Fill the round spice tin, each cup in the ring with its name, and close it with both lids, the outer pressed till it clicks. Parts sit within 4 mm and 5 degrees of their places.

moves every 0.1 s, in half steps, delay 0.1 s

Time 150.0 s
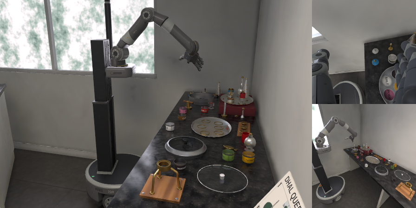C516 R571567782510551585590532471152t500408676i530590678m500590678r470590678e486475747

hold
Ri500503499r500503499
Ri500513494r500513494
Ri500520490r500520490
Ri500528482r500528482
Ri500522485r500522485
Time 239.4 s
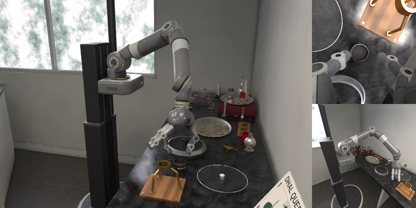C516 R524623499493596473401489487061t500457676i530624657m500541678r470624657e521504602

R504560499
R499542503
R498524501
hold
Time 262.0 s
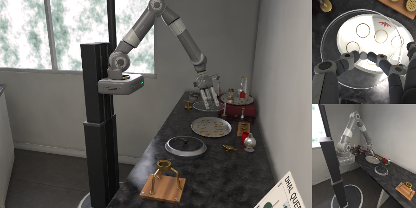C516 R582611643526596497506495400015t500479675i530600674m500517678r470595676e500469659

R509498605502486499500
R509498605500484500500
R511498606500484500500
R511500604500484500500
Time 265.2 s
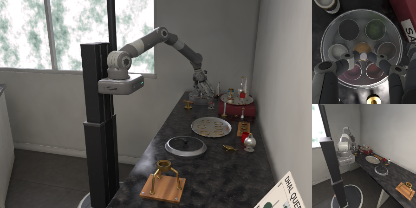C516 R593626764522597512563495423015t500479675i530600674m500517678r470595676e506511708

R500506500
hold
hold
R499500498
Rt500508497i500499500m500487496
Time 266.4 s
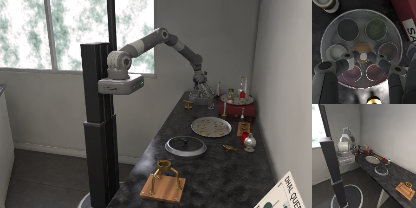C516 R593627764523597512563495423015t500479676i530596676m500517678r470595676e506511708

Rt500498500m500501500
Rt500497500m500503500
Rt500496500i500501500m500504500
Rt500492500i500508496m500510500r500506497
Rt500487500i500515491m500511500r500521488
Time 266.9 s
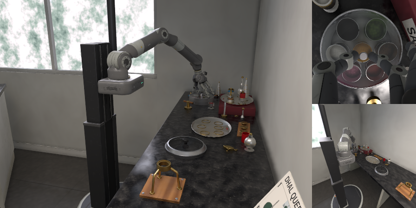C516 R593627764523597512563495423022t500476676i530599675m500521679r470595676e506511708

R500498500t500486500i500516490r500521487
R500488500t500488500i500516489r500517489
R500474500t500495500i500513490m500502499
R500458500t500503500i500509493r500507494
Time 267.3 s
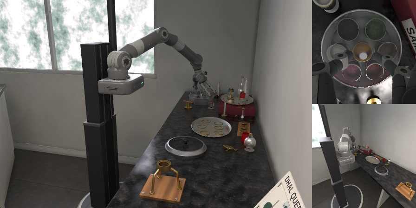C516 R593625764522597512563495423046t500461676i530619662m500530679r470616665e505510708

R498448494500502500500t500506500i500506495r500505496
R491442467500508500500r500505496
R482440436500514500500r500505496
R476456413502518499500r500505496
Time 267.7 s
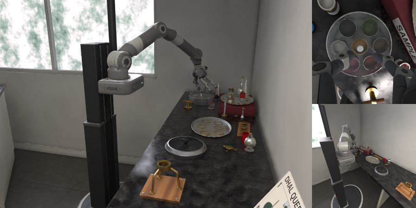C516 R592614759523597511560495420041t500466676i530624657m500531678r470620661e503502706

R474478401501518497500r500504496
R475494397499518498500
R473498397499518498500r500503497
R472500395500520500500r500504496
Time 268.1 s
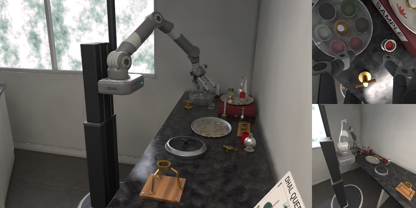C516 R585610735527596509546495412040t500467676i530624657m500531678r470621660e495483696

R472500395500518500500
R473500397499518498500r500505496
R473500397499518498500r500503497
R473498397499518498500r500503497
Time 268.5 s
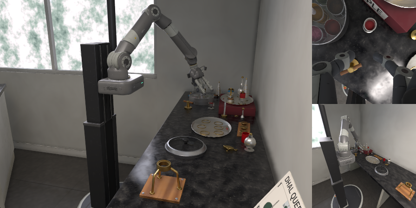C516 R579609712529595505533495406040t500467676i530624657m500531678r470624658e491474688

R473498397499518498500r500501499
R473500397501518497500
R473500397501518497500
R473500397499518498500
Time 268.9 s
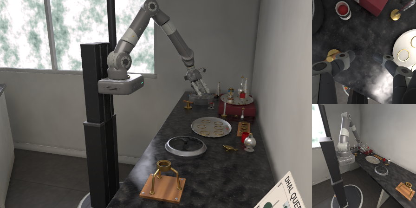C516 R573609688532595502520495402040t500467676i530624657m500531678r470625657e488467678

R473500397499518498500
R473500397499518498500
R473500397499518498500
R474500399499518498500
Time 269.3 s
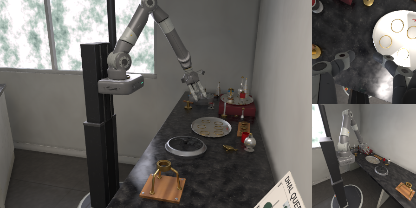C516 R566609665534594498506495400040t500467676i530624657m500531678r470625657e487463667

R474500399499518498500
R473500397497518499500
R472500395499518498500
R473500397499518498500
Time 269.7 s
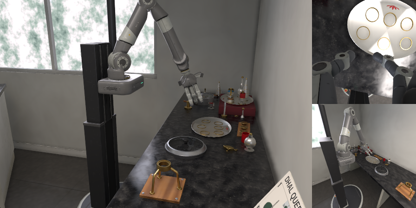C516 R561609645535594493494495400040t500467676i530624657m500531678r470625657e486460659

R473500397499518498500
R474500399499518496500
R471502398499518498500
R473500397499518498500
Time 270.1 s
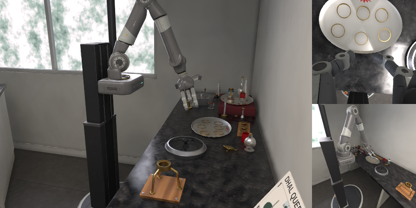C516 R554609620536593488478495402040t500467676i530624657m500531678r470625657e485458642

R473500397497518497500
R473500397497518497500
R473500397499520498500
R472500395499520498500
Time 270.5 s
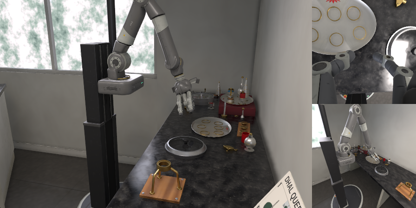C516 R548609596535592482465495407040t500467676i530624657m500531678r470625657e482458629

R473500397499518498500
R474500399499518496500
R473500397497518497500
R473504397497518499500
